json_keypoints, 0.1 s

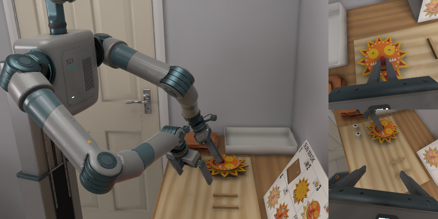R 532 110 126, 13 49 -86, 97 -25 0, 128. L 552 397 65, 47 10 -88, 20 -98 0, 19. Base. Camera 968 -1095 861, -39 86 -33, 92 40 -5
{"right": {"points": [516.5, 50.9, 229.6, 460.1, 128.6, 126.3, 603.2, 91.6, 126.2]}, "left": {"points": [495.2, 385.2, 170.1, 555.7, 378.3, 64.9, 547.9, 416.1, 65.0]}, "base": [0.0, 0.0, 0.000]}

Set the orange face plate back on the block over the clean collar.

{"right": {"points": [516.7, 51.0, 229.5, 460.2, 128.6, 126.3, 603.3, 91.7, 126.1]}, "left": {"points": [495.1, 385.2, 163.6, 555.0, 381.4, 58.4, 548.5, 412.9, 58.5]}, "base": [-0.1, 0.1, 0.000]}
